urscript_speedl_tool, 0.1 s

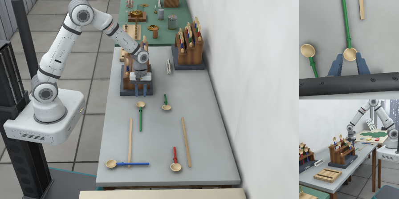R -46 1026 1403, -1 99 -12, -100 0 2, 30. Base. Camera 1969, 0 60 80, 100 0 0

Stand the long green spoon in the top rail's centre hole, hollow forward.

speedl(in_tool([0.000, 0.002, 0.063, 0.01, 0.21, -0.09]), a=5)
rq_move(184)
set_base([0.000, 0.000, 0.00])
